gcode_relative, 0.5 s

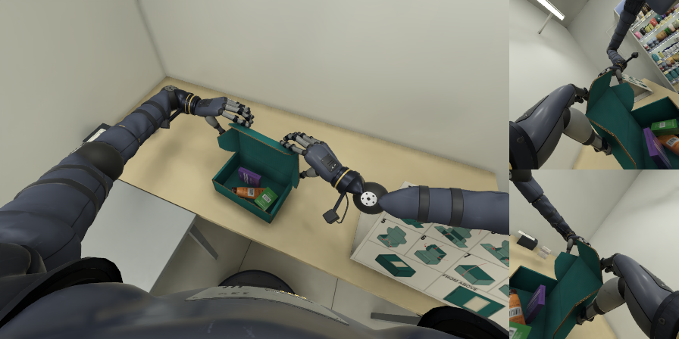R 478 -58 220, 48 54 -69, 46 52 72, 96, tips 15 -12 123, 21 104 125, 4 106 125, -13 107 122, -28 102 104. L 567 124 221, -13 -71 -69, 12 68 -72, 96, tips 15 12 123, 21 -105 124, 4 -106 126, -13 -107 122, -28 -104 102. Base. Head 7 58. Camera 119 9 719, 53 6 -85, 12 -99 0

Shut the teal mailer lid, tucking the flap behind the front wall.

T1 G91 G1 X-8.3 Y30.4 Z-22.2 A-1.6 B-3.5 C0.1 S96.0
T2 G91 G1 X-29.4 Y-13.8 Z-21.7 A-1.7 B-3.6 C0.0 S96.0
